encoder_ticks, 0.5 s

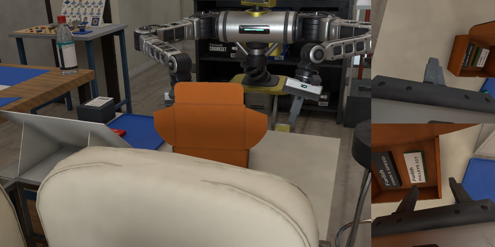R joints 89 32 -95 82 89 -84 34, 512 -157 118, 1 0 -100, 28 -96 0, 68. L joints 91 58 -96 115 -99 66 -112, 458 190 150, 29 -21 -93, 12 -96 26, 0. Torso joints 331. Base. Camera 1684 283 640, -87 -32 -38, -33 94 -4
3055,2418,966,2986,3066,1098,2432,68,3088,2709,958,3358,917,2798,776,0,331,0,0,2048

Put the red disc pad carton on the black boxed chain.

3049,2667,945,3047,3064,1126,1906,78,3092,2709,960,3359,920,2800,775,0,330,0,0,2048
